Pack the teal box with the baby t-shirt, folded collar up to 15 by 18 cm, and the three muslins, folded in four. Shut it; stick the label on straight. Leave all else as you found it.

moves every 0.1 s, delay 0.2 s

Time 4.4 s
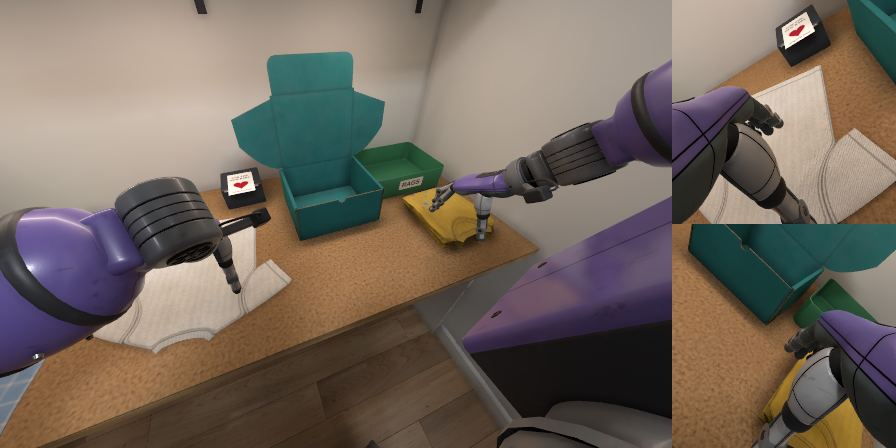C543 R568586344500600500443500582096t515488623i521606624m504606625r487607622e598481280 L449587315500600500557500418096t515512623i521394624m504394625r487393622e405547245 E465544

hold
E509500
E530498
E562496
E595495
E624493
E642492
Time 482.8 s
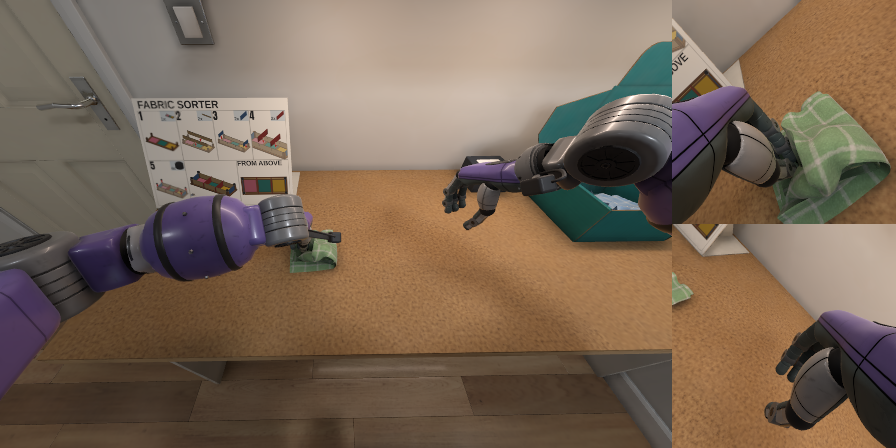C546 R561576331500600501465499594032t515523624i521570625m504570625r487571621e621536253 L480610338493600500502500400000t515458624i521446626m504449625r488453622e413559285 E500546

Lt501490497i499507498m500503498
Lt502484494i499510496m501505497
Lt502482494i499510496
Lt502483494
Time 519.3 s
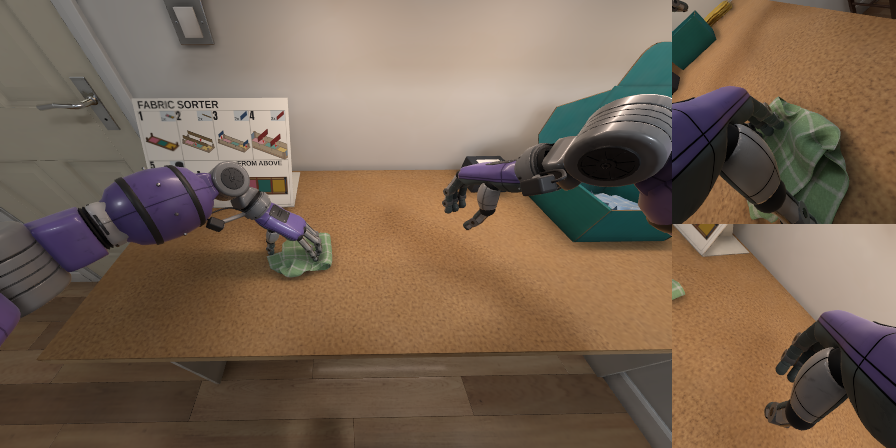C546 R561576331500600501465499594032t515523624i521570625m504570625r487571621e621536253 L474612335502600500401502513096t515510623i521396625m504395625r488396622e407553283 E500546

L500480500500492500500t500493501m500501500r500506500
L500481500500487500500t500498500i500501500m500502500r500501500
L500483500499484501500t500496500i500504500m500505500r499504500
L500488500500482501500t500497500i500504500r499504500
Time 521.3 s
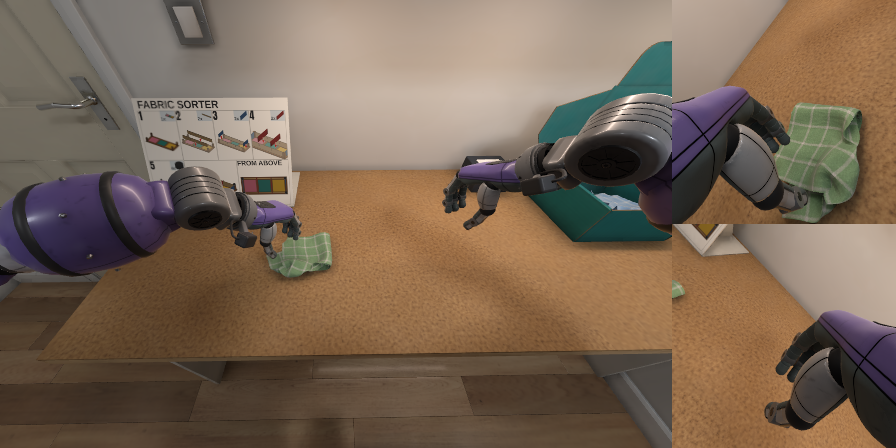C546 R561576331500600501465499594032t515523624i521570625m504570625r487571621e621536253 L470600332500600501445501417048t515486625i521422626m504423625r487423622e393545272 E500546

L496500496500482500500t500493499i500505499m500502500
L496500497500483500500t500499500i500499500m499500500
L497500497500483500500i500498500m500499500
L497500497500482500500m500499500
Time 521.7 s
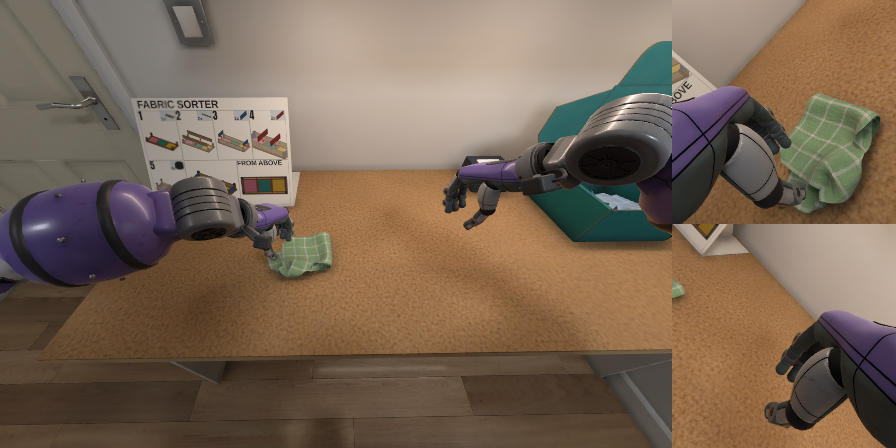C546 R561576331500600501465499594032t515523624i521570625m504570625r487571621e621536253 L469599331500600501468501405039t515480624i521427625m504425625r487423622e393547272 E500546

L497500497500482500500
L496501496500483500500e507502506
L497500497500483500500
L497500498500482500500
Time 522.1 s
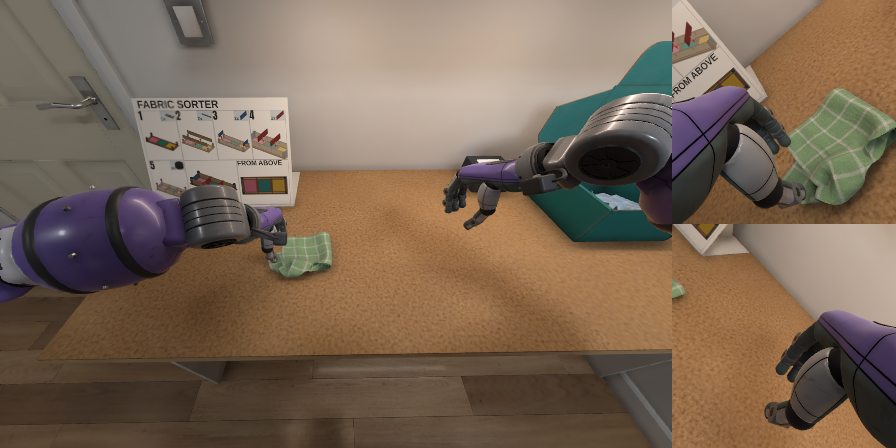C546 R561576331500600501465499594032t515523624i521570625m504570625r487571621e621536253 L467599329500600502494502400043t515482625i521424625m504424625r487423622e395549274 E500546

L497501497499483500500
L498500498500483501500
L498500498500482501500
L499501498500482500500
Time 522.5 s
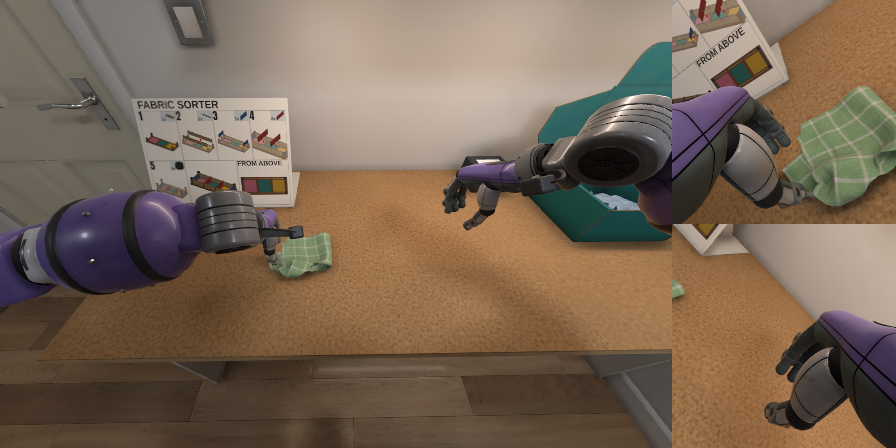C546 R561576331500600501465499594032t515523624i521570625m504570625r487571621e621536253 L466600328500600501519501402043t515482625i521424625m504424625r487423622e398551277 E500546

L499501499499483500500
L499500500499483500500e514503511
L499500500499483501500
L500502500497483501500
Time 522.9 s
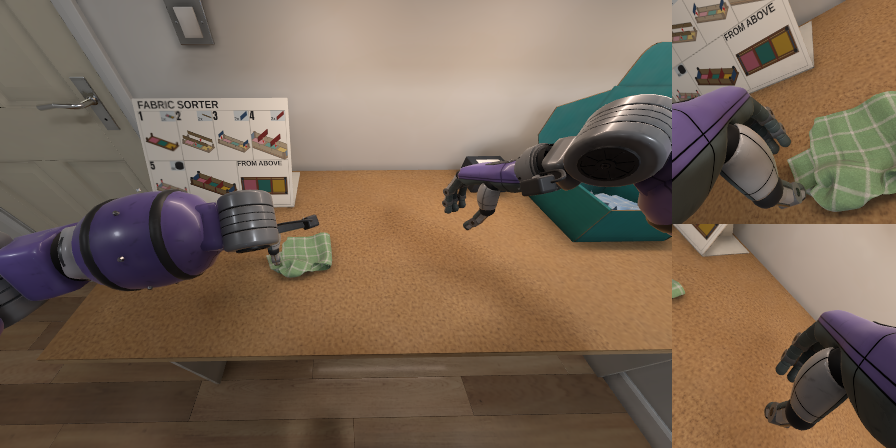C546 R561576331500600501465499594032t515523624i521570625m504570625r487571621e621536253 L465600328500600501544501410043t515482625i521424625m504424625r487423622e404554280 E500546

L501505500495483501500e517500512
L501508501495483501500e515495512
L500509501495483501500e514492512
L500510501495483501500e513495510
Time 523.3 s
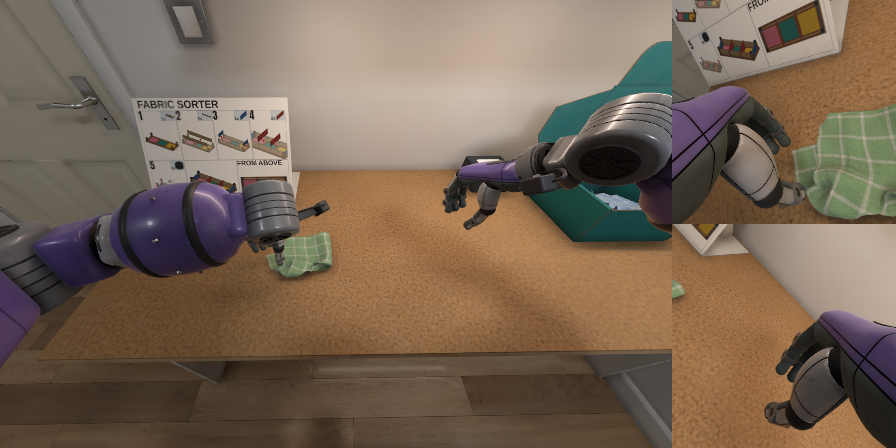C546 R561576331500600501465499594032t515523624i521570625m504570625r487571621e621536253 L465601328499600496565497424043t515482625i521424625m504424625r487423622e410555285 E500546

L500510501495484501500e513496509
L500508501496487500500e510496507
L500505500498491500500e506496505
L500503500499496500500
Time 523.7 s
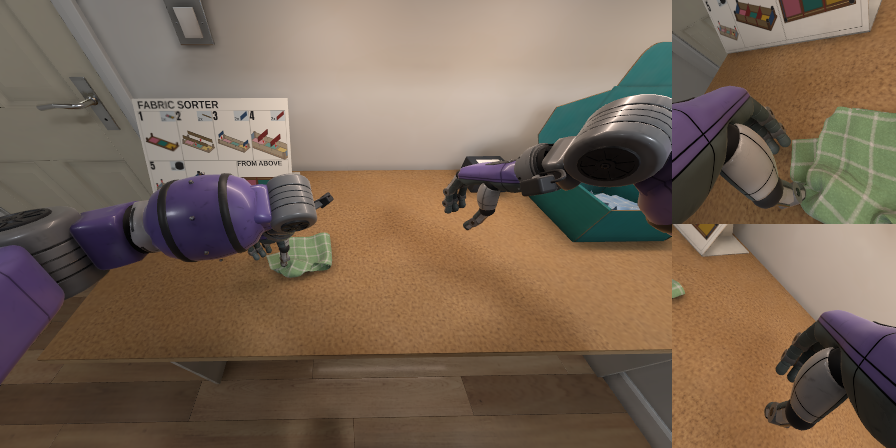C546 R561576331500600501465499594032t515523624i521570625m504570625r487571621e621536253 L465605328500599489581493442043t515482625i521424625m504424625r487423622e416553290 E500546

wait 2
L500500500500500500500
hold
L500505500501501502500
L500510499502502503500e503499502
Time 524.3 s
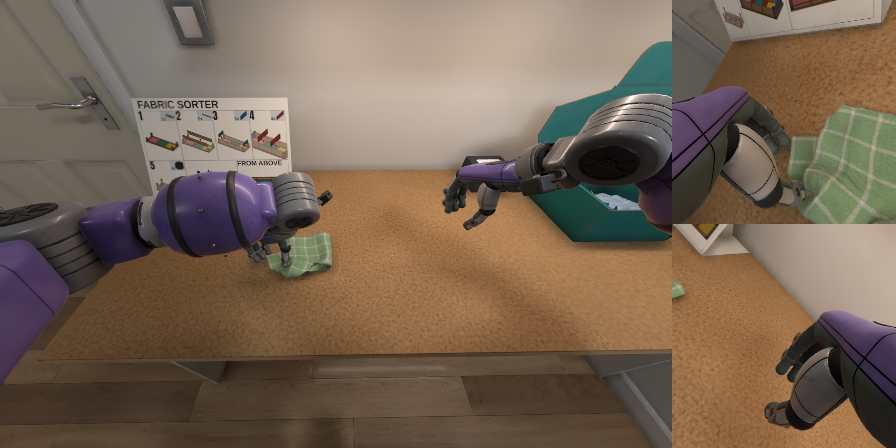C546 R561576331500600501465499594032t515523624i521570625m504570625r487571621e621536253 L465606328501599487584493447043t515482625i521424625m504424625r487423622e417552291 E500546

L501511499e503496503
L500509500e502495502
L500507500e502496502
L500505500e501496502
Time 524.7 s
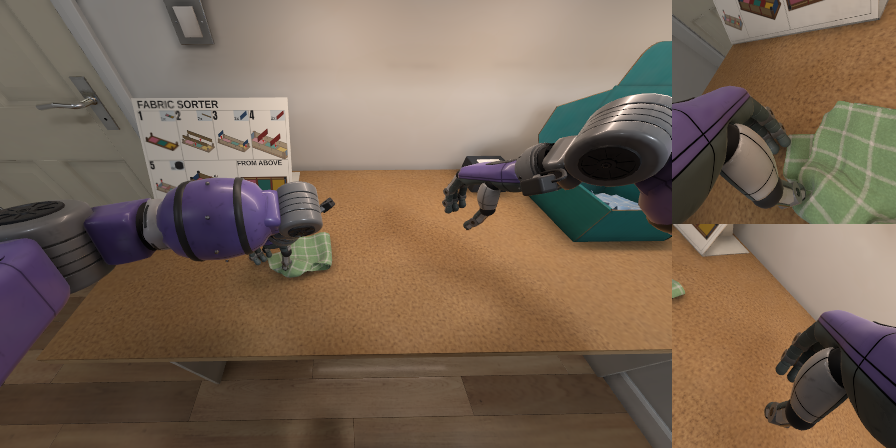C546 R561576331500600501465499594032t515523624i521570625m504570625r487571621e621536253 L465609328498599489584496445043t515482625i521424625m504424625r487423622e418551291 E500546

L500504500e501495502
Le501495502
L500502500
Lt500502500i501497500m500498500r500498500
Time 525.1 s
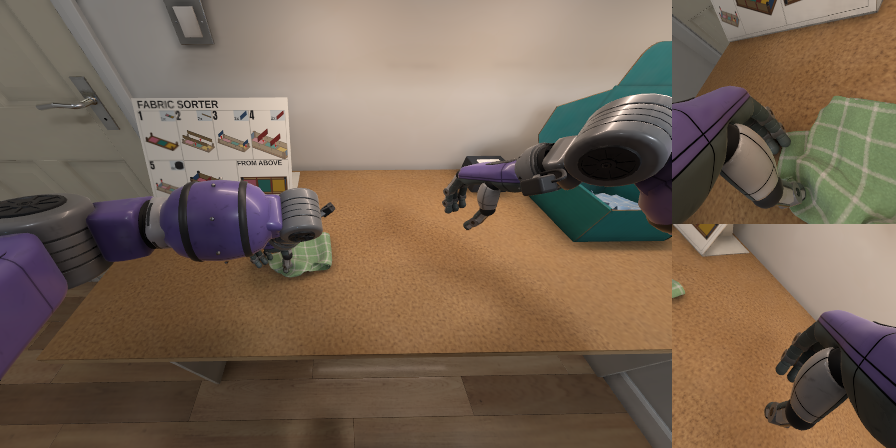C546 R561576331500600501465499594032t515523624i521570625m504570625r487571621e621536253 L465612328498599489584496445043t515482625i521424625m504424625r487423622e419549292 E500546

L500501501500504500500e499493501
L500501502500508500500t500502500i501496500m500498500e499487502
L500501503500509500500t500503500i501494500m500497500r500498500
L500501502500509500500m500498500
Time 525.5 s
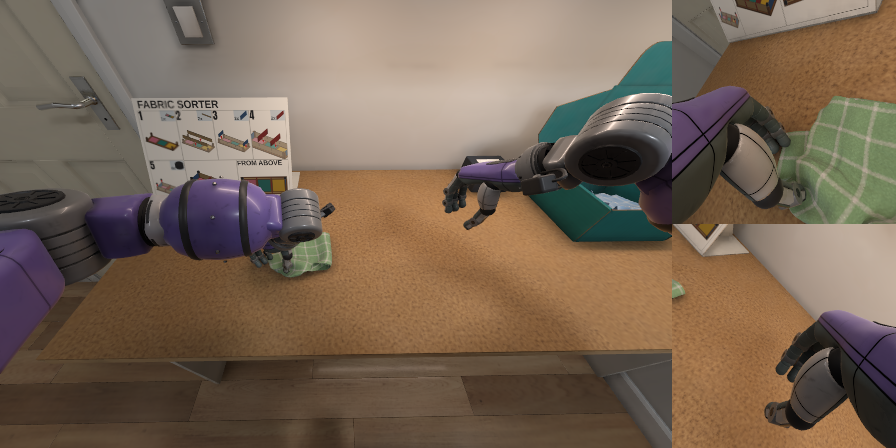C546 R561576331500600501465499594032t515523624i521570625m504570625r487571621e621536253 L465612328497599489583496444045t515483625i521424625m504423625r487422622e419548293 E500546

L500501503500509500500t500504500i500493501m500497500r500496500
L500501503500508501500t500502500r500498500
L500501503500508500500t500504500i500492500m500496500r500496500
L500502503500508500500t500502500m500498500r500498500
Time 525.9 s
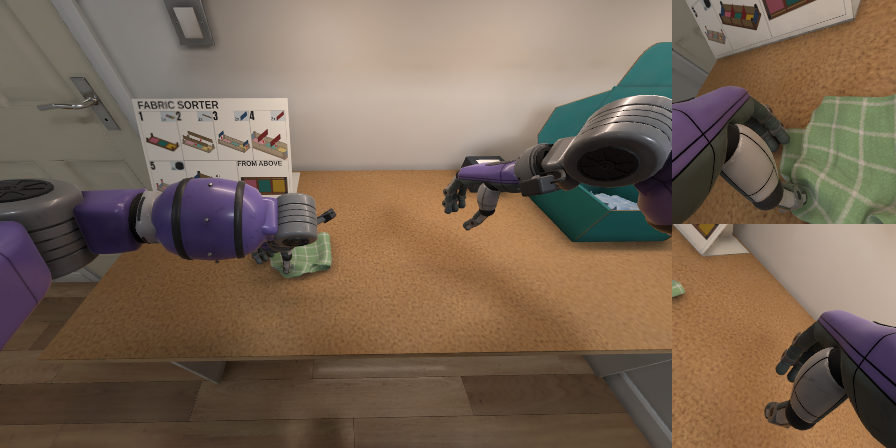C546 R561576331500600501465499594032t515523624i521570625m504570625r487571621e621536253 L465612329495599490575497433051t515486625i521420625m504420625r487419622e417545293 E500546

L500501503500508500500t500505499i501492499m500496500r500496500
L500501503500508500500t500503500e498495500
L500501503500507500500t500505500i501493500m500496500r500496500
L500501503500507500500t500503500i501496500
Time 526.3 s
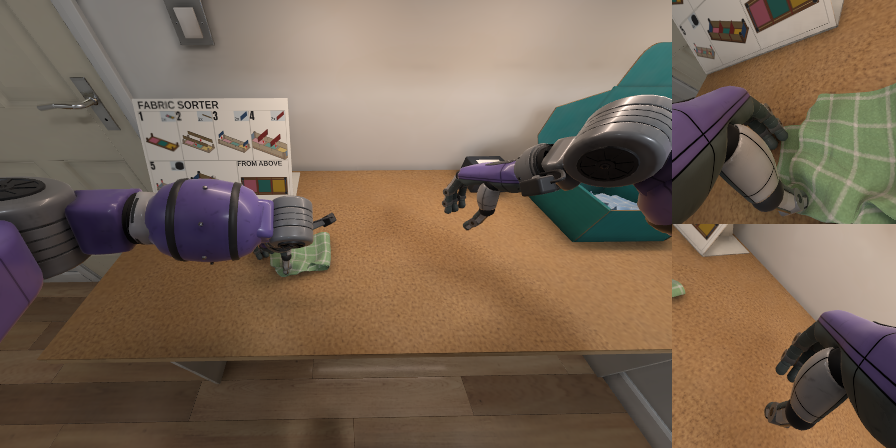C546 R561576331500600501465499594032t515523624i521570625m504570625r487571621e621536253 L465612330494599491566498425060t515490624i521413625m504416625r487416622e416544292 E500546

L501501503500507500500t500504500i501494500m500496500r500496500
L501501503500507500500
L501500503500507500500t500504500i501495500m500496500r500496500
L501500502500507499500t500503500m500497500
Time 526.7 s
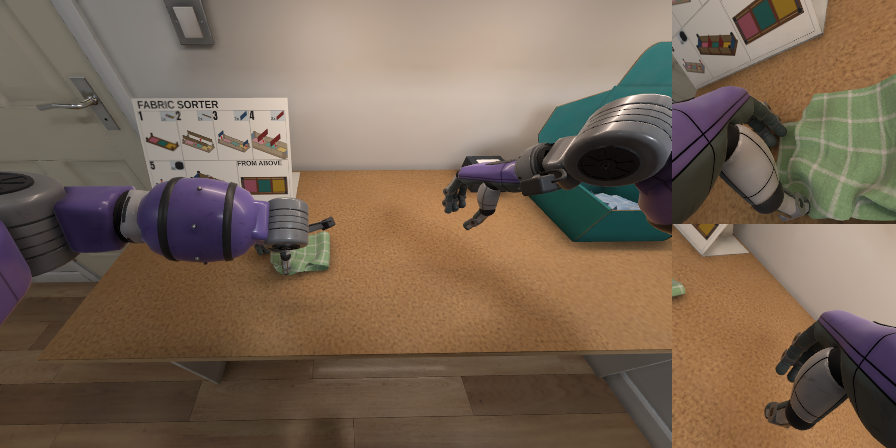C546 R561576331500600501465499594032t515523624i521570625m504570625r487571621e621536253 L465612331492599492558498419069t515494624i521407625m504412625r487412622e415542292 E500546

L501500502500507499500t500504500i500497500m500496500r500496500
L501500503500507500500t500504500i499500500m500497500
L502501503500507500500t500504500i499499500m500496500r500496500
L502500503500507500500t500503500m500497500
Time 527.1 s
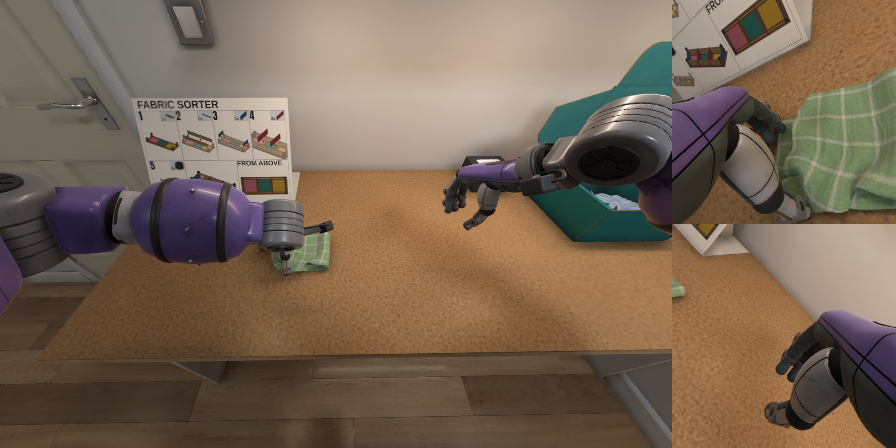C546 R561576331500600501465499594032t515523624i521570625m504570625r487571621e621536253 L466612332492599493550498413078t515498624i522402625m504408625r487407622e413542291 E500546

L501500503500507500500t500503500i500498500m500496500r500496500
L501500503500506500500m500498500
Li501500500
hold
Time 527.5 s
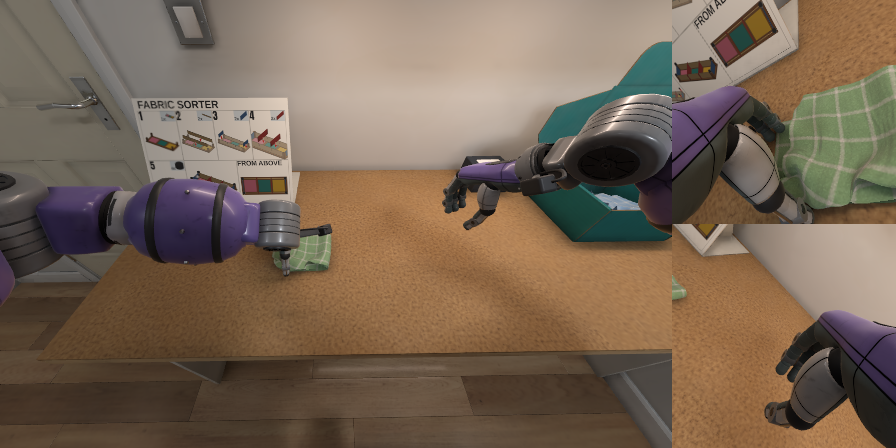C546 R561576331500600501465499594032t515523624i521570625m504570625r487571621e621536253 L466612333491599494540498409086t515503624i521401625m504403625r487403622e412541290 E500546

hold
L500496500t500498500i500503501m500501500r501504500
L500492500t501492501i500506501m500503500r501507500
L500488500t501486501i499509501m500504500e500491501
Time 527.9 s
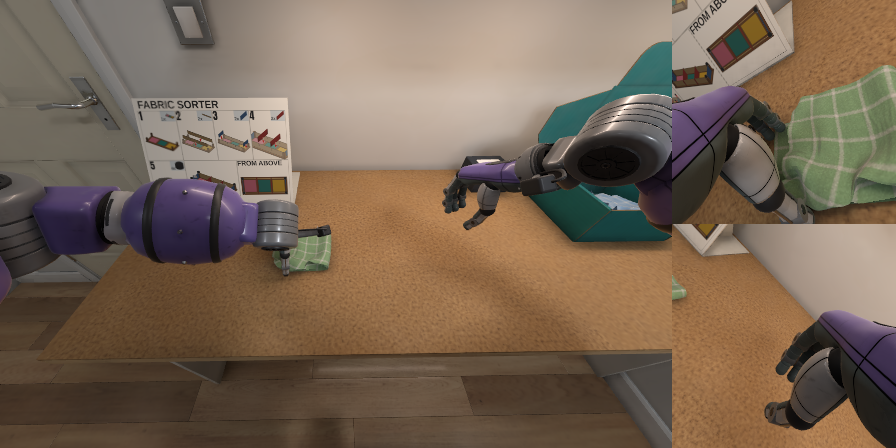C546 R561576331500600501465499594032t515523624i521570625m504570625r487571621e621536253 L467612334491599494538498407087t515504624i521401625m504402625r487401622e412541290 E500546

L500488500500501500500t500489501m500504500r500504500
L498489502500504499500t500501499i500501499m500504500
L495492503500507499500t500504499i500498499m500501500r500504500
L493495504501508499500t500498499i500501500m500502500
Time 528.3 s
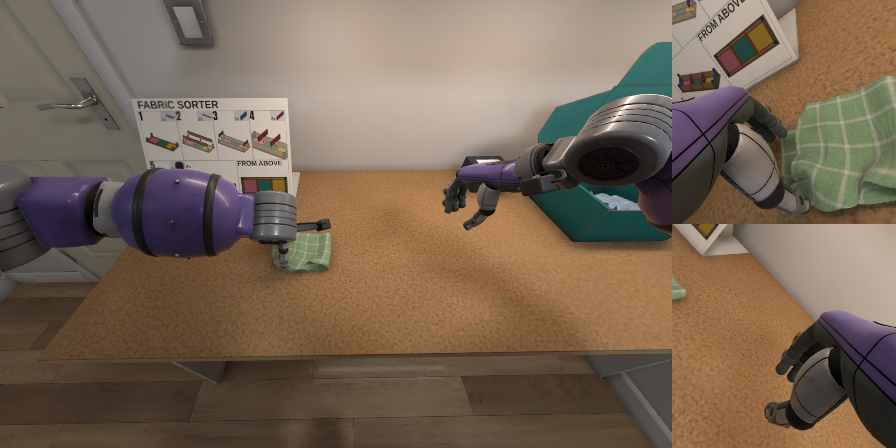C546 R561576331500600501465499594032t515523624i521570625m504570625r487571621e621536253 L467608334491599495537498407068t515492626i521410626m504407625r488408622e411538290 E500546

L493497505501509498500t500498500i500504500m500505500r500503500
L493500505500509498500t500496500i500505500r500504500
L494501504500508499500t500496500i500504500m500505500r500504500
L495504503501505499500i500505500m500505500r500504500
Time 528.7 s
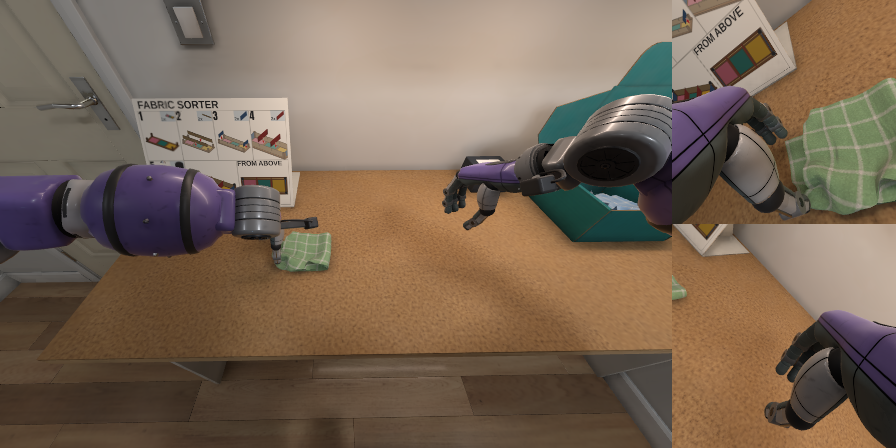C546 R561576331500600501465499594032t515523624i521570625m504570625r487571621e621536253 L464606336493600496525498403066t515493625i521412625m504411625r488412622e406537287 E500546

L497507502501503499500t500497500i500505500m500505500r500504500
L499509500500502500500t500499500i500501500m500501500
L499510500t500494500i500502500m500501500r500503500
L500510500t500497500i500503500m500504500
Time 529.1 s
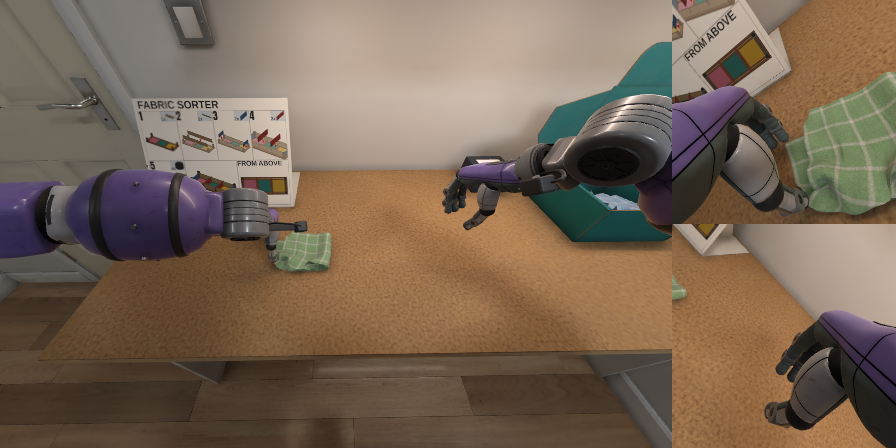C546 R561576331500600501465499594032t515523624i521570625m504570625r487571621e621536253 L462608337493600497518499402057t515489625i521417625m504417625r488418622e403537285 E500546

L500509500t500497500m500502500r500504500
L500507500t499500500m500502500r500501500
L500505500m500501500
L500503500e501499501
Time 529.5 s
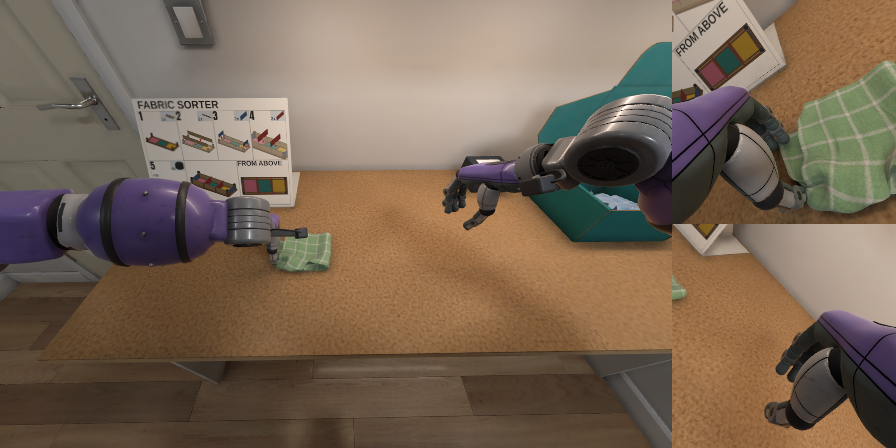C546 R561576331500600501465499594032t515523624i521570625m504570625r487571621e621536253 L462612337493600497518499402051t515485625i521420625m504419625r488421622e403539285 E500546

Le502497502
L502501499t501501500i501500500
L504501499
L505501498
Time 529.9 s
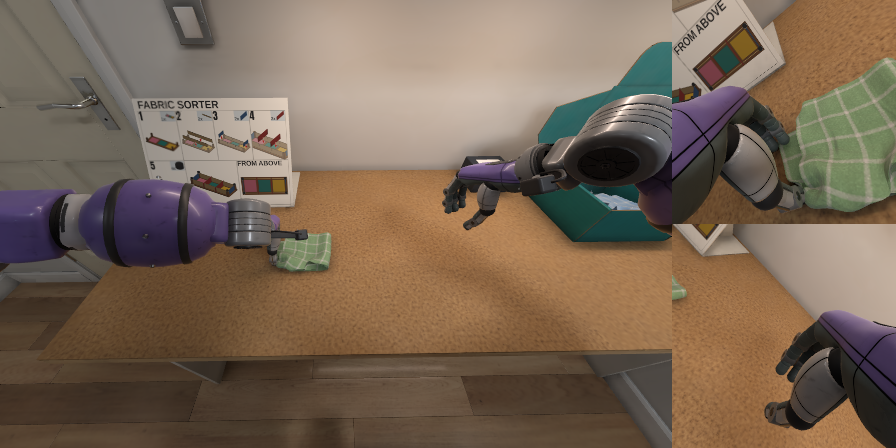C546 R561576331500600501465499594032t515523624i521570625m504570625r487571621e621536253 L462612337493600498518499402050t514485625i520420625m504420625r488421622e404539285 E500546

L505501498
L506501498
L506501498i500501500
L506501498
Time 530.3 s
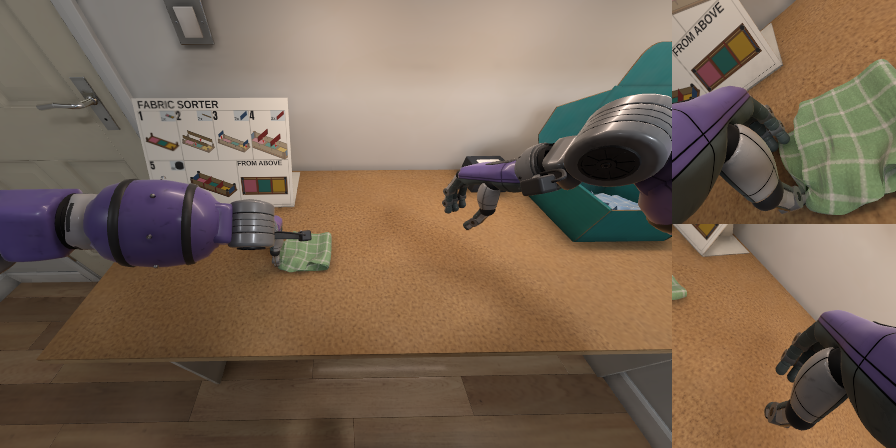C546 R561576331500600501465499594032t515523624i521570625m504570625r487571621e621536253 L464612337493600498518499402051t515486625i521420625m504420625r488421622e405539286 E500546

L506501498
L506501498i501502500
L506501498
L505501498
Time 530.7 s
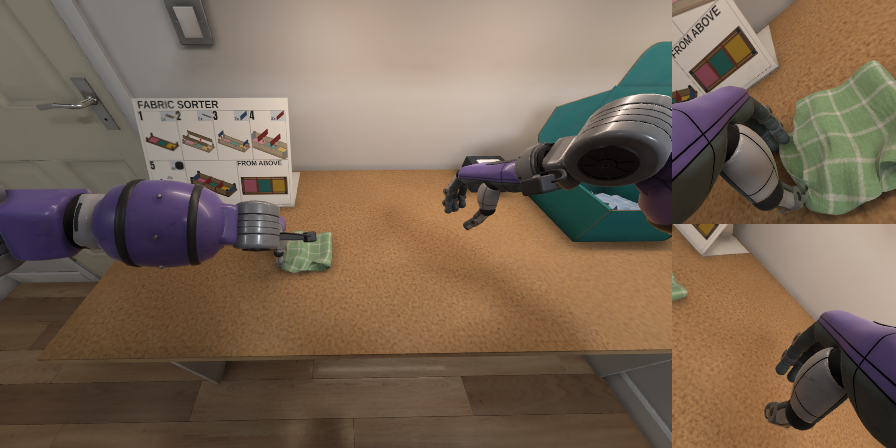C546 R561576331500600501465499594032t515523624i521570625m504570625r487571621e621536253 L466612336493600498518499402051t515486625i521420625m504420625r488421622e406540287 E500546

hold
hold
L501501499
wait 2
L498493500t500499500i500501500r500504500
L495484501t500493500i500504500m500502500r500505500
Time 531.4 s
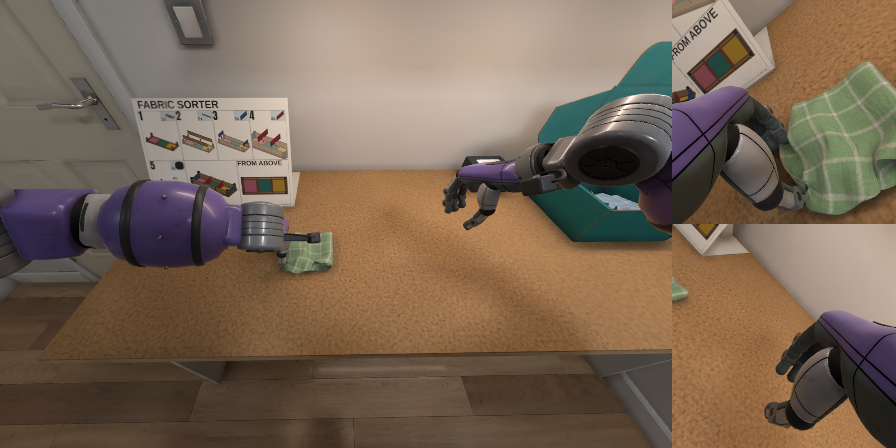C546 R561576331500600501465499594032t515523624i521570625m504570625r487571621e621536253 L467612335493600498518499402051t515486625i521421625m504420625r488421622e407540287 E500546

L495479501500505499500t501487498i499506499m500504499
L498482500500510498500t501485498i499508499m500505499r500503500
L501485501500514498500t501487497i500508499m500506499r500504500e487487491
L504486502500516498500t499502501i500502501m500503501
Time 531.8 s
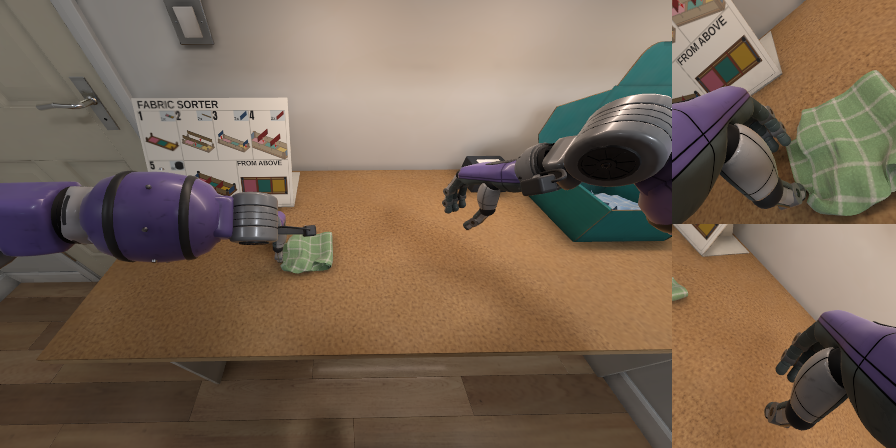C546 R561576331500600501465499594032t515523624i521570625m504570625r487571621e621536253 L466607335494600498515499401042t515480624i521424625m504422625r488425622e405537286 E500546

L506488501500516498500i500500501m500503501
L507490500500516497500t499505502m500499501
L508492501501517497500t500494499i500504499m500501499
L508494502501517498500t500501500i501500500m500502500
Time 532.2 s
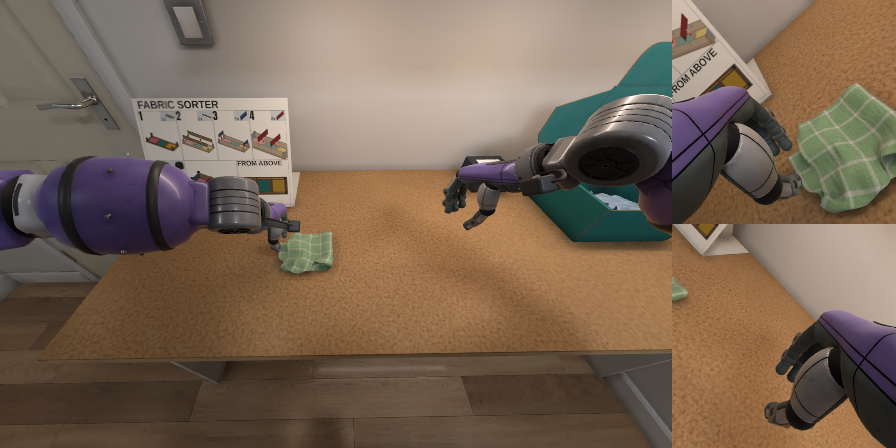C546 R561576331500600501465499594032t515523624i521570625m504570625r487571621e621536253 L468601336496600499493499400031t515474624i521430625m504427625r488429622e400533282 E500546

L508497502500516498500i500499500
L508499501500516498500e499494499
L507500501500517499500e500494500
L507500501500517500500
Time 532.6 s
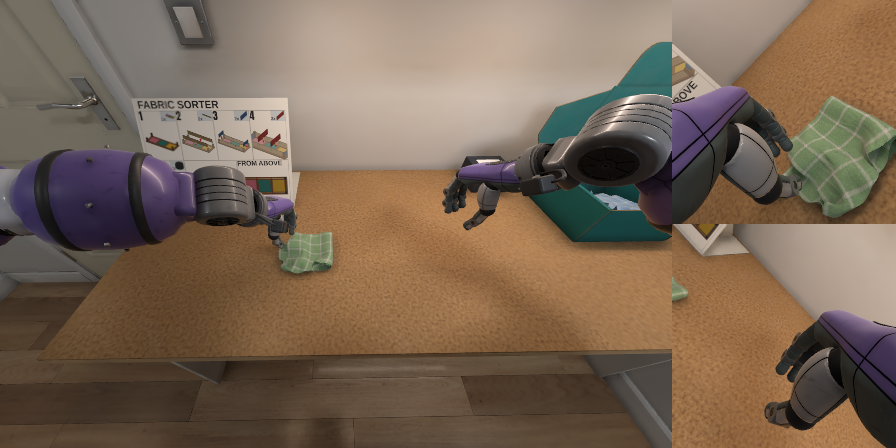C546 R561576331500600501465499594032t515523624i521570625m504570625r487571621e621536253 L471599336499600500469500405030t515475624i521430625m504429625r488429622e398532280 E500546

L508500501499516500500
L508500501499516501500
L509500501500517501500
L509500501500517500500
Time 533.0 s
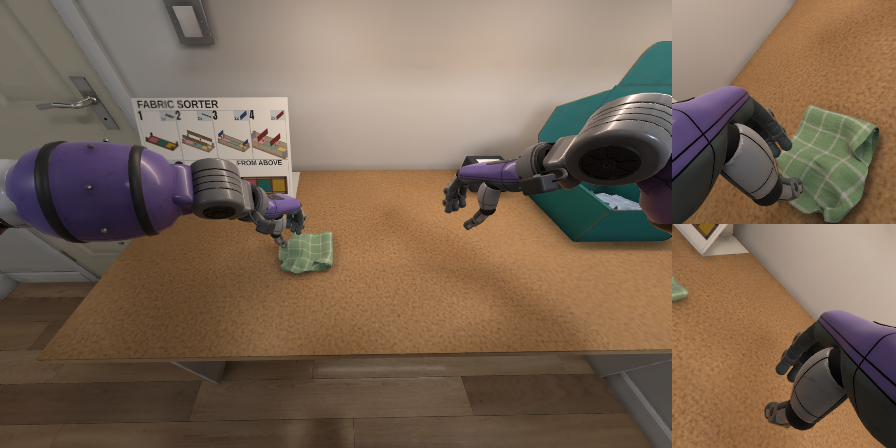C546 R561575331500600501465499594032t515523624i521570625m504570625r487571621e621536253 L474598337500600500447500415032t515476624i521430625m504429625r488429622e398530281 E500546

L509500501500517500500
L509500501500517500500
L510500501500517500500e510496508
L511500502500517500500
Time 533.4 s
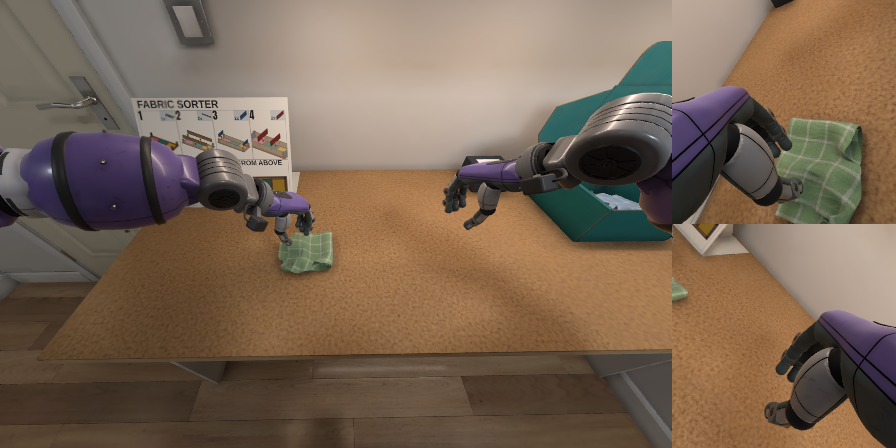C546 R561575331500600501465499594032t515523624i521570625m504570625r487571621e621536253 L478598337499600500428499431032t515476624i521430625m504429625r488429622e400528283 E500546

L511500502500517501500
L511501501499516501500
L512500501499516500500
L513500502500517500500
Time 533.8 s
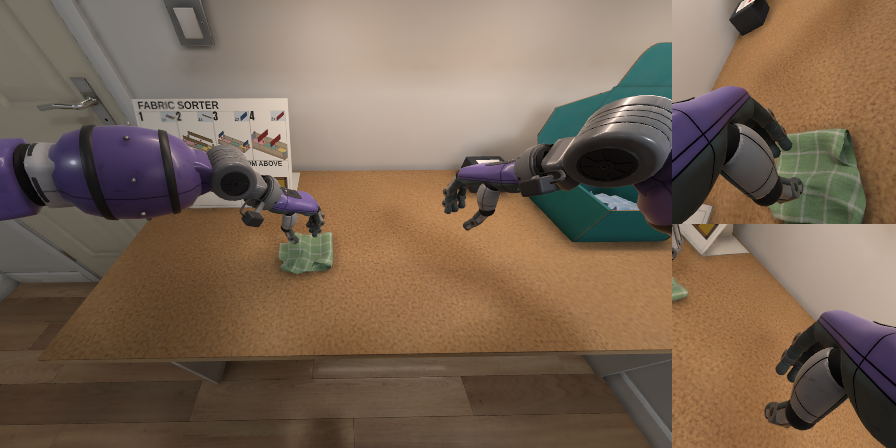C546 R561576331500600501465499594032t515523624i521570625m504570625r487571621e621536253 L483599338498600500413498450032t515476624i521430625m504429625r488429622e404528286 E500546

L513500502500517501500
L514501501500517500500
L516503501500517500500
L517506501500516500500
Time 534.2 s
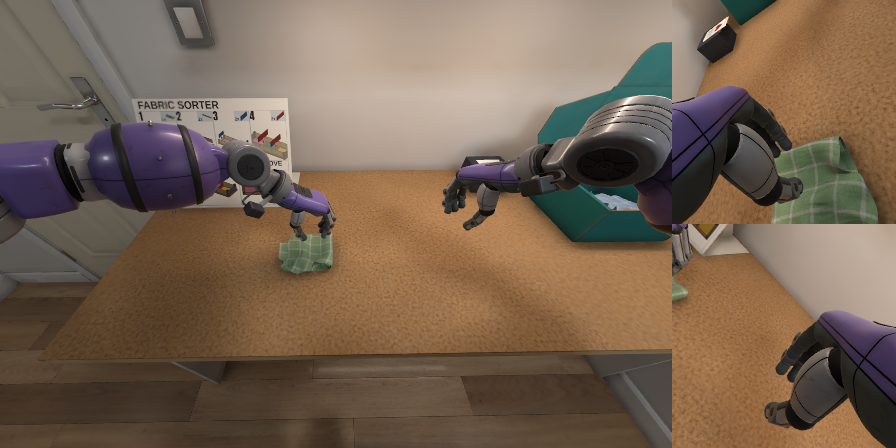C546 R561576331500600501465499594032t515523624i521570625m504570625r487571621e621536253 L488599339497600499404497472032t515476624i521430625m504429625r488429622e410532290 E500546

L515510502500513500500
L512512501500509500500
L506508500
L502503500e503498502
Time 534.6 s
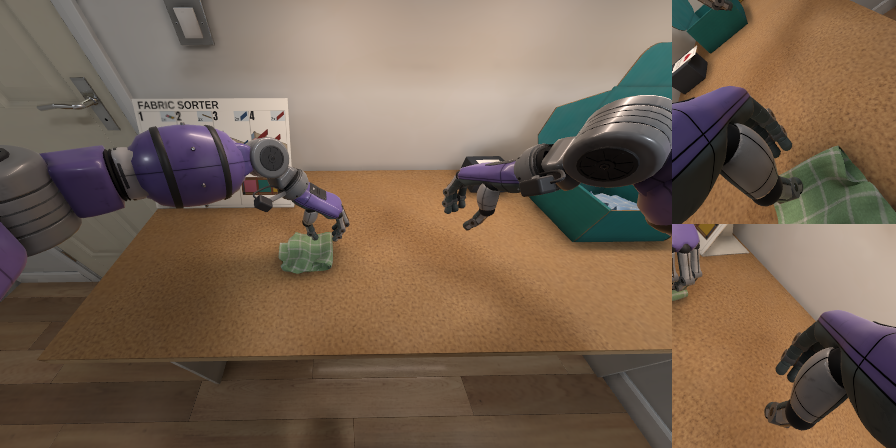C546 R561576331500600501465499594032t515523624i521570625m504570625r487571621e621536253 L494601339498600500400498495032t515476624i521430625m504429625r488429622e417537294 E500546

hold
hold
L500505499
L500511499
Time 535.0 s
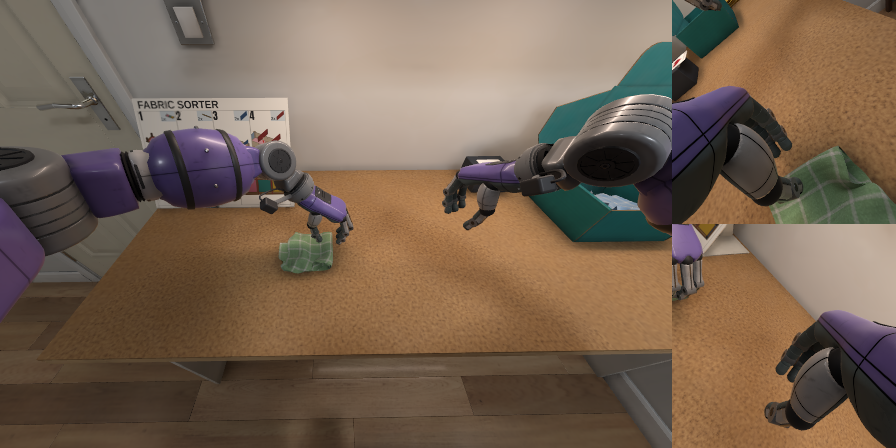C546 R561576331500600501465499594032t515523624i521570625m504570625r487571621e621536253 L496603339497600500400497498032t515476624i521430625m504429625r488429622e420538295 E500546

L500514498
L500513498
L500512499
L500512500
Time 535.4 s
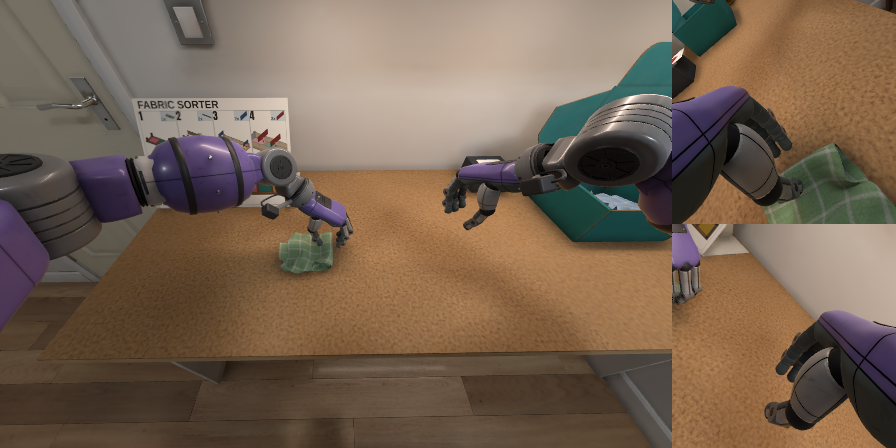C546 R561576331500600501465499594032t515523624i521570625m504570625r487571621e621536253 L496607339497600500400497498032t515476624i521430625m504429625r488429622e420540295 E500546

L500509500
L500505500
L500504500
L500503500
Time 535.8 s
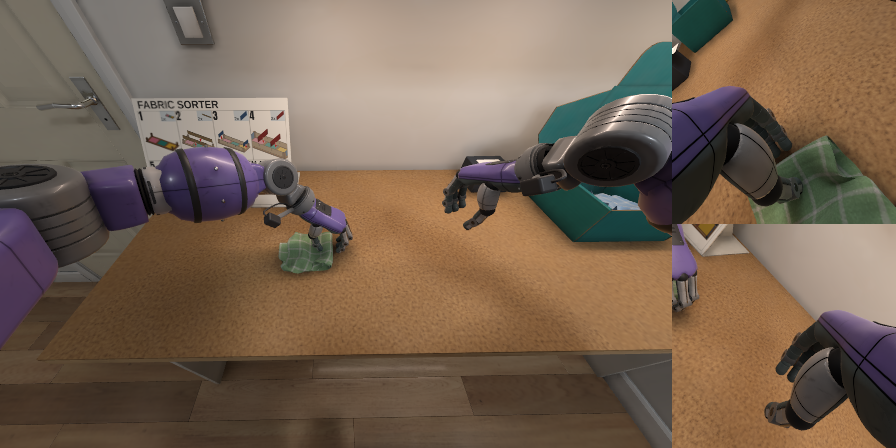C546 R561576331500600501465499594032t515523624i521570625m504570625r487571621e621536253 L496611338497600500400497498032t515476624i521430625m504429625r488429622e420542295 E500546

L500502500
Lt500499500i500502500m500502500r500502500
L499501500t500497500i500501500m500501500r500506500
Lt501493499i500503500m500502500
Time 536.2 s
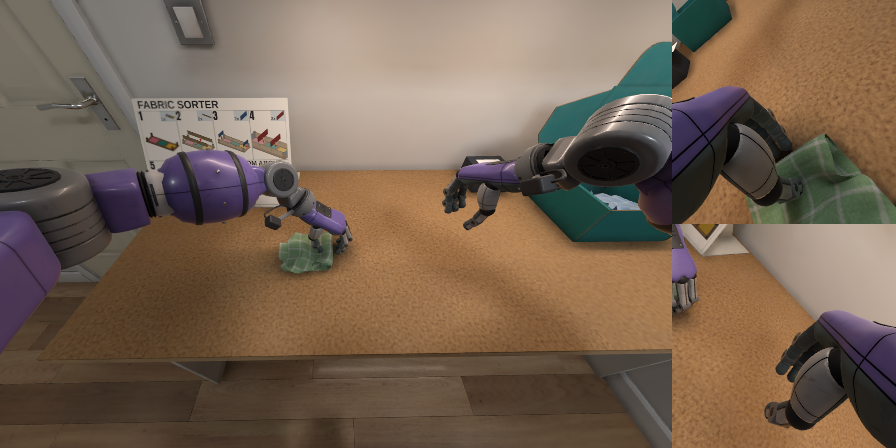C546 R561576331500600501465499594032t515523624i521570625m504570625r487571621e621536253 L496612339497600500400497498032t515476624i521430625m504429625r488429622e420543295 E500546

L498501500t501488498i500506499m500504499
L498501500t501491498i500505499r500502500
L497501500t501491498i500506499m500504499r499502500
Lt500492498i500505499m500504499r499503500
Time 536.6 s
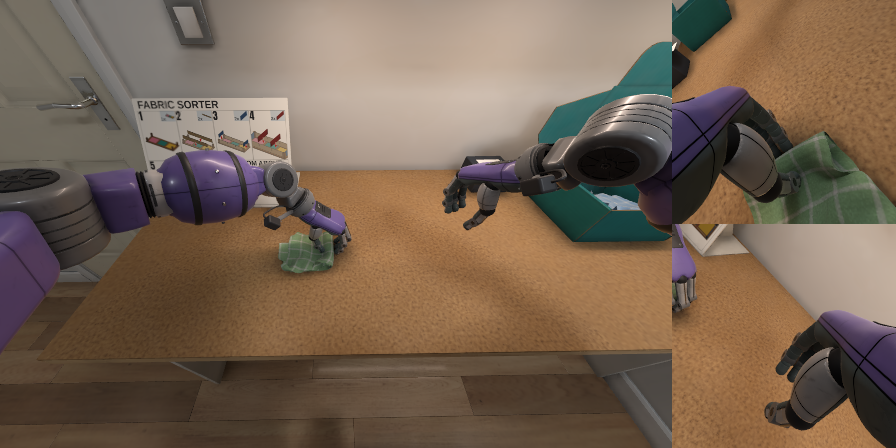C546 R561576331500600501465499594032t515523624i521570625m504570625r487571621e621536253 L496613339497600500400497498020t516468623i521434625m504433625r488435622e420543294 E500546

L498500500i500505499
L498500500t500495499i500504499m500503500r500503500
L497500500i500504499m500503500
Lt501496499r500502500
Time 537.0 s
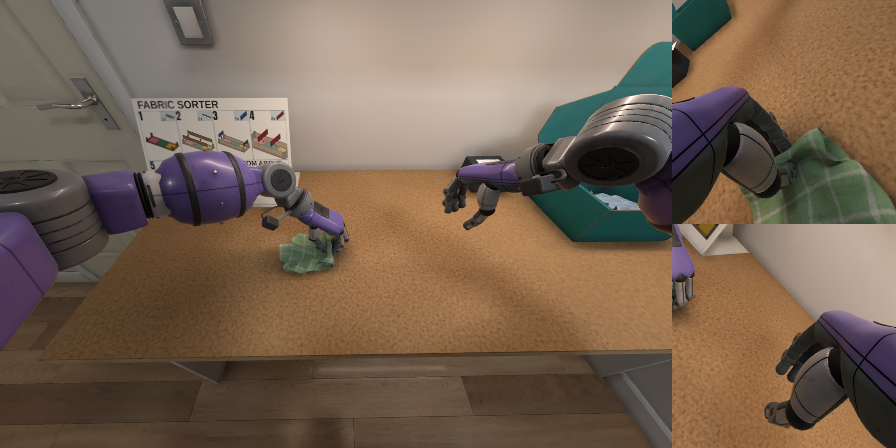C546 R561576331500600501465499594032t515523624i521570625m504570625r487571621e621536253 L495613339497600500400497498008t516461621i521439624m504437624r487438622e420543294 E500546

L498500500t501495499m500503500r500502500
L498500500i500504499m500503499
Li500505499r500502500
Lt501495498m500503499
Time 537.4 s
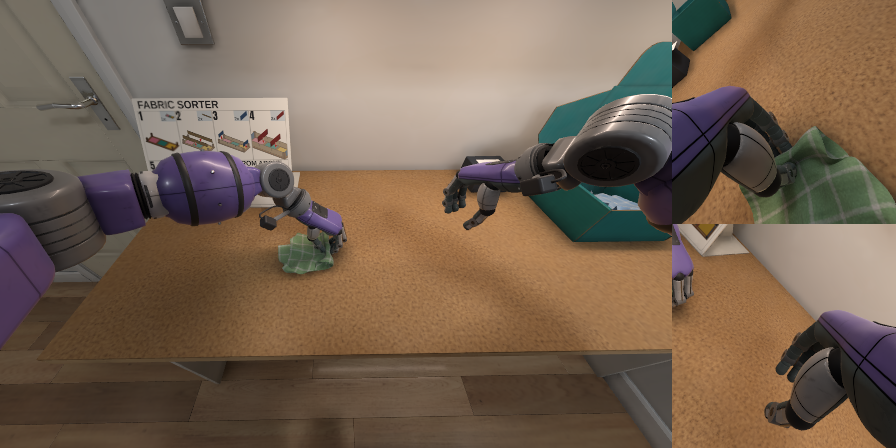C546 R561576331500600501465499594032t515523624i521570625m504570625r487571621e621536253 L494613339497600500400497498007t515460622i521439624m504438625r487440622e419543294 E500546

hold
Lt501495498i499505499
Lr500501500
Lm500502500
Lt501497500
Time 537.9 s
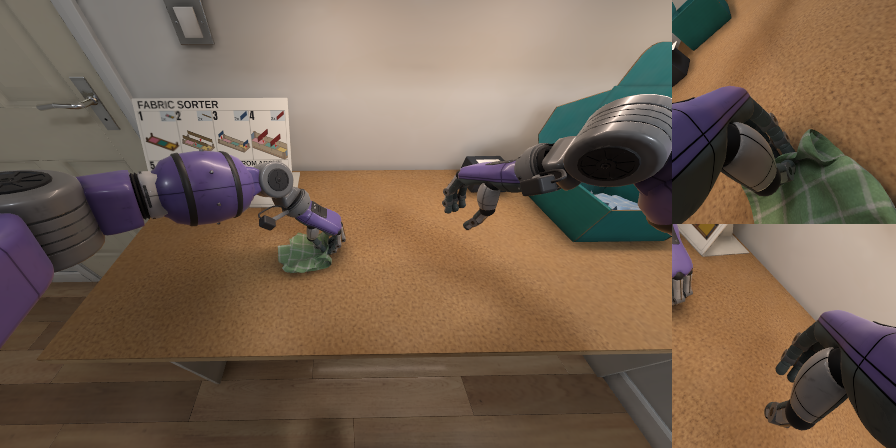C546 R561576331500600501465499594032t515523624i521570625m504570625r487571621e621536253 L494613339497600500400497498001t515457621i521442624m504441624r487442622e419543294 E500546

Li500503499r500501499
Lt501496499i500504499m500502499r500502500
Lt501496499
Li500505499m500503499
hold
Lt501495498r500501499
Li500505498
Lm501503499
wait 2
L498491500m500503499
L496480500e495486500
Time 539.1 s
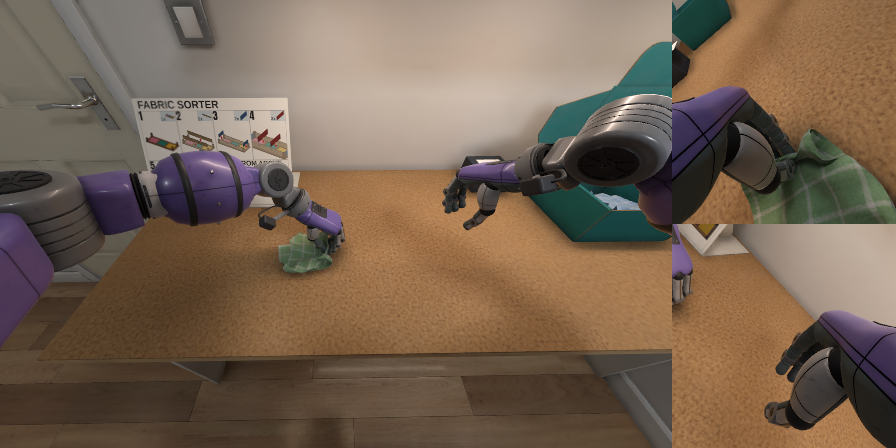C546 R561576331500600501465499594032t515523624i521570625m504570625r487571621e621536253 L494613339497600500400497498000t516457621i521442624m504442625r487445621e419543294 E500546

L494468500
L492463500
L490462500
L487462500
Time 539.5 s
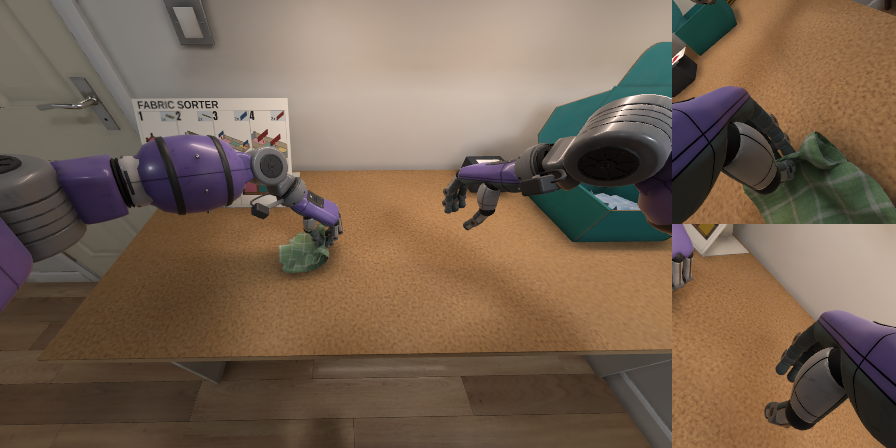C546 R561576331500600501465499594032t515523624i521570625m504570625r487571621e621536253 L492603338497600500400497498000t516457621i521442624m504443624r487445621e416539293 E500546

L486463500e490480495
L485462501
L484462501
L483463501
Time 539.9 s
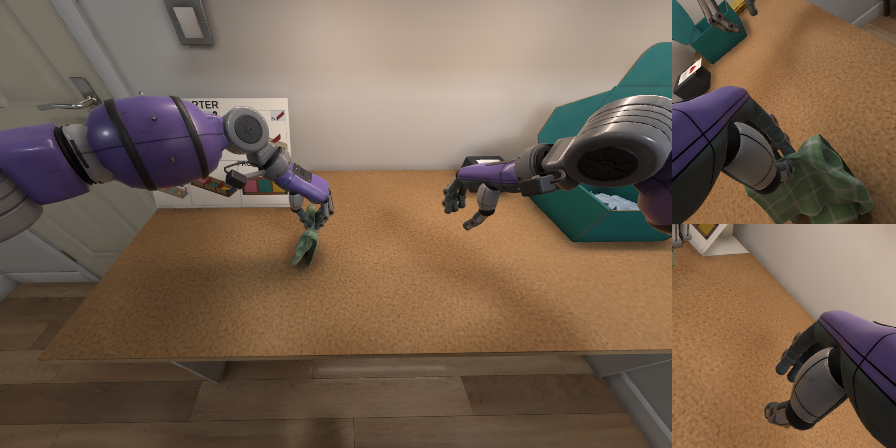C546 R561576331500600501465499594032t515523624i521570625m504570625r487571621e621536253 L487587339498600500400498498000t516458621i521442624m504443624r487445621e411531291 E500546

L485464501500499498500
L488466502501497496500e489486491
L491468502501494492500
L492468503502491489500
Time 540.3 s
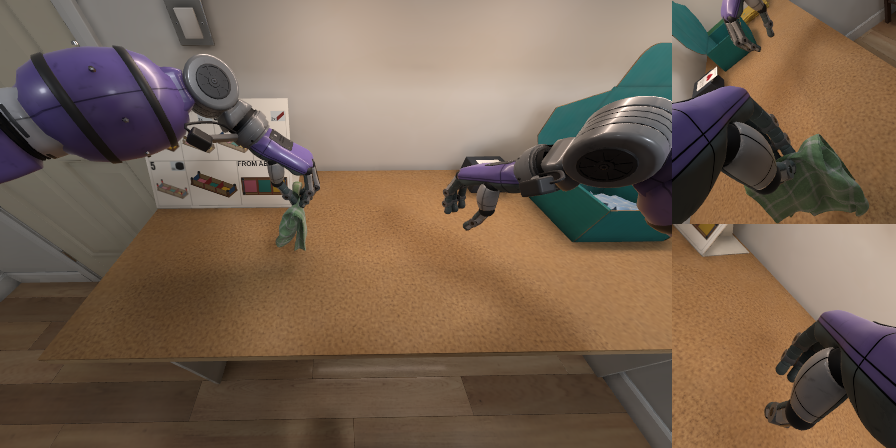C546 R561576331500600501465499594032t515523624i521570625m504570625r487571621e621536253 L480572339499600500400499497000t516458621i521442624m504443624r487445621e407525288 E500546

L493471502502489487500
L493472502502489486500
L494474502502490486500
L496476502502490487500
